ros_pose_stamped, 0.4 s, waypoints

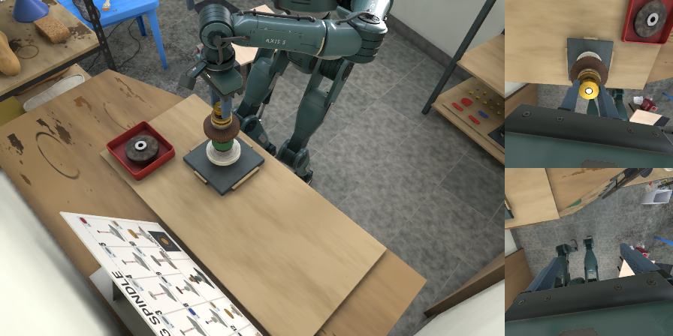R 368 -194 261, 0 0 -100, 0 -100 0, 110. L 563 165 228, 0 0 -100, -23 -97 0, 33. Base. Camera 975 597 857, -44 -35 -83, -66 75 3
right_pose: {position: {x: 0.3684, y: -0.1939, z: 0.2605}, orientation: {x: -1.000, y: 0.000, z: 0.000, w: 0.000}}
right_gripper: {position: 0.1100}
left_pose: {position: {x: 0.5632, y: 0.1650, z: 0.2281}, orientation: {x: -0.993, y: 0.115, z: 0.000, w: 0.001}}
left_gripper: {position: 0.0331}
base: {forward: 0.0000, left: 0.0000, turn_left: 0.000}

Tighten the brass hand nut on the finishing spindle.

right_pose: {position: {x: 0.3685, y: -0.1940, z: 0.2605}, orientation: {x: -1.000, y: 0.000, z: 0.000, w: 0.000}}
left_pose: {position: {x: 0.5640, y: 0.1643, z: 0.2281}, orientation: {x: -0.993, y: 0.116, z: 0.000, w: 0.001}}
left_gripper: {position: 0.0481}
base: {forward: 0.0001, left: 0.0002, turn_left: 0.000}
